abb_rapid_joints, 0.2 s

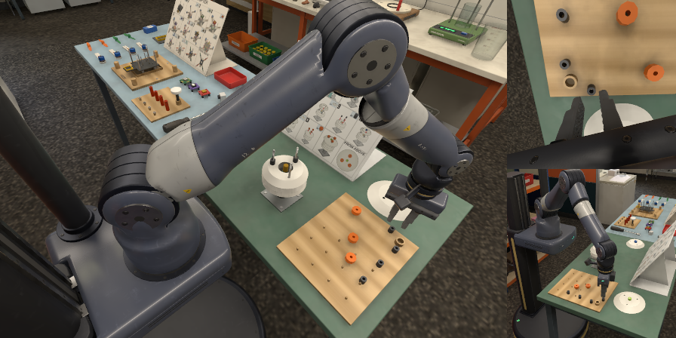R joints 29 60 65 0 55 -44, 546 -271 61, -1 0 -100, -25 97 0, 24. Torso joints 584. Base. Camera 11 -330 644, 45 52 -72, 77 -64 2
MoveAbsJ [29.1,60.4,65.3,-0.3,54.9,-43.5], vmax, fine, tool0;
g_MoveTo 24.1;
Set_torso [583.8];
Set_base [0.0,0.0,0.0];

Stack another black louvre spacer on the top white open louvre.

MoveAbsJ [29.1,61.3,65.5,-0.4,53.7,-43.5], vmax, fine, tool0;
Set_base [0.0,-0.1,0.0];
